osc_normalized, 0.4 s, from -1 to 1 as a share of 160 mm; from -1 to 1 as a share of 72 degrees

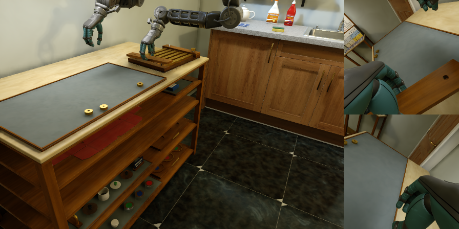R 384 -222 976, 0 0 -100, 100 -1 0, 26, tips 15 27 124, 24 67 125, 6 67 125, -10 40 66. L 204 -30 912, 0 1 -100, -100 -8 0, 46, tips 15 -9 124, 24 -70 126, 7 -71 125, -10 -41 57. Base. Camera 1135 831 1295, -70 -51 -50, -61 79 5

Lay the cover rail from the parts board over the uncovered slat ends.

[0.000, 0.000, 0.000, 0.000, 0.000, 0.000, 0.46, 0.000, 0.000, 0.000, 0.000, 0.000, 0.000, 0.000, 0.000, 0.000, 0.000, 0.000, 0.000, -0.337, -0.345, -0.031, -0.004, -0.005, -0.039, 0.33, 0.000, 0.000, 0.000, 0.000, 0.000, 0.000, 0.000, 0.000, 0.000, 0.000, -0.011, -0.009, 0.000, 0.000, 0.000]
